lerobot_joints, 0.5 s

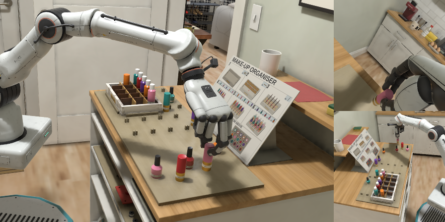R joints 14 37 59 -43 65 28, 801 -246 146, 0 0 -100, 64 -77 0, 19, tips 21 46 176, 34 86 178, 8 87 177, -14 57 85, -30 57 76. Torso joints 361. Camera 702 -1221 668, -3 92 -40, 99 7 8
{"j1.pos": 13.9, "j2.pos": 36.9, "j3.pos": 58.8, "j4.pos": -43.2, "j5.pos": 65.1, "j6.pos": 27.6, "grip.pos": 14, "thumb_x.pos": 21.2, "thumb_y.pos": 46.3, "thumb_z.pos": 176.0, "index_x.pos": 34.0, "index_y.pos": 85.7, "index_z.pos": 177.9, "middle_x.pos": 8.3, "middle_y.pos": 87.4, "middle_z.pos": 177.2, "ring_x.pos": -13.5, "ring_y.pos": 57.5, "ring_z.pos": 84.6, "little_x.pos": -30.0, "little_y.pos": 57.4, "little_z.pos": 75.8, "t1.pos": 360.9}

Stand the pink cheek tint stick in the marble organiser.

{"j1.pos": 7.4, "j2.pos": 24.4, "j3.pos": 70.6, "j4.pos": -46.3, "j5.pos": 68.5, "j6.pos": 30.9, "grip.pos": 3, "thumb_x.pos": 22.3, "thumb_y.pos": 56.9, "thumb_z.pos": 173.2, "index_x.pos": 33.0, "index_y.pos": 80.2, "index_z.pos": 176.3, "middle_x.pos": 8.7, "middle_y.pos": 83.2, "middle_z.pos": 175.7, "ring_x.pos": -14.5, "ring_y.pos": 59.3, "ring_z.pos": 80.6, "little_x.pos": -30.1, "little_y.pos": 58.6, "little_z.pos": 72.2, "t1.pos": 360.8}
